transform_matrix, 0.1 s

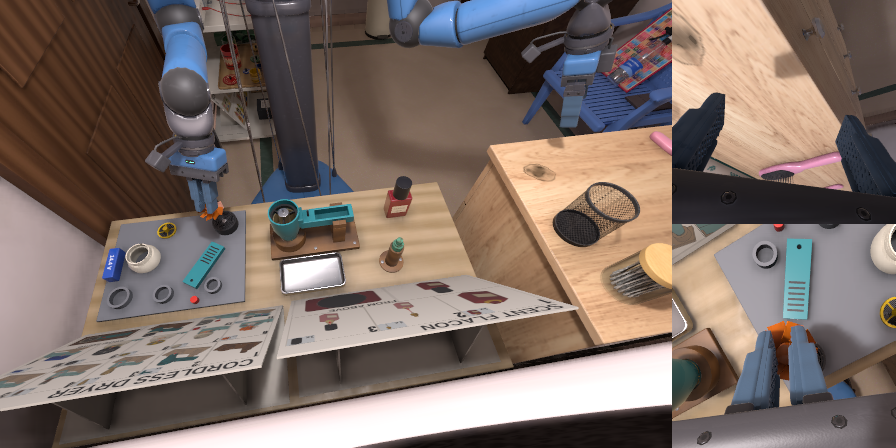R 459 -177 937, 39 -13 -91, -29 -96 1, 14. L 359 620 1045, 24 35 -90, -79 62 3, 94. Base. Camera 843 52 1461, -51 6 -86, 11 99 1
right matrix: 0.871 -0.293 0.395 0.459 -0.263 -0.956 -0.128 -0.177 0.415 0.008 -0.910 0.937; gripper: 0.014
left matrix: -0.567 -0.787 0.243 0.359 -0.705 0.616 0.350 0.620 -0.426 0.027 -0.904 1.045; gripper: 0.094
base: 0.000 0.000 0.000

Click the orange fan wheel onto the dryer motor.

right matrix: 0.890 -0.200 0.409 0.468 -0.183 -0.980 -0.079 -0.125 0.417 -0.004 -0.909 0.950; gripper: 0.000
left matrix: -0.567 -0.787 0.243 0.359 -0.705 0.616 0.350 0.620 -0.426 0.027 -0.905 1.045
